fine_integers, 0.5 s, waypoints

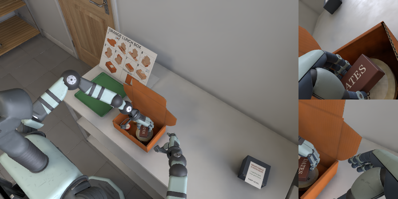R 481 -234 198, -6 58 -81, 99 11 0, 81, tips 12 -10 103, 18 89 104, 4 90 105, -11 90 102. L 522 -72 76, -1 1 -100, -50 86 1, 40, tips 13 -12 105, 18 -65 105, 3 -65 105, -11 -65 102. Base. Camera 111 -450 1166, 44 37 -82, 64 -77 0
48109,-23359,19756,-17499,-19562,-5636,8060,1225,-1047,10322,1761,8930,10415,379,8952,10536,-1073,8986,10224,52210,-7215,7630,8151,-30287,-111,3994,1285,-1241,10475,1795,-6501,10503,329,-6489,10535,-1063,-6484,10229,0,0,0

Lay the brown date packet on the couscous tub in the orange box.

48040,-23344,19805,-17449,-19628,-5599,7977,1237,-990,10311,1751,8898,10404,385,8946,10542,-1067,8983,10228,52210,-7215,5630,8183,-30312,-88,3689,1284,-1136,10475,1794,-6492,10603,329,-6381,10533,-1063,-6483,10328,-35,-42,-4
